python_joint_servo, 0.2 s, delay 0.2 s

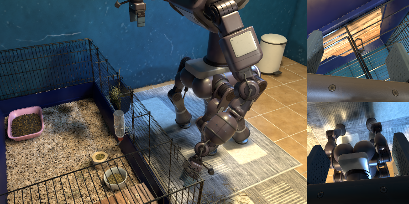R joints 127 66 -60 140 100 -98 104, 539 -95 882, 0 0 -100, 0 -100 0, 94. L joints 32 37 -4 64 -17 -15 18, 567 528 293, 62 26 -74, 29 80 52, 94. Torso joints 16. Camera 1097 1265 1316, -37 -76 -54, -90 43 1
right.servo_j([2.209, 1.149, -1.056, 2.450, 1.737, -1.705, 1.816])
right.gripper.move(0.094)
left.servo_j([0.565, 0.645, -0.071, 1.114, -0.292, -0.261, 0.319])
left.gripper.move(0.094)
torso.move(0.016)

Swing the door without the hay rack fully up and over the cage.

left.servo_j([0.551, 0.622, -0.071, 1.117, -0.490, -0.164, 0.204])
left.gripper.move(0.031)
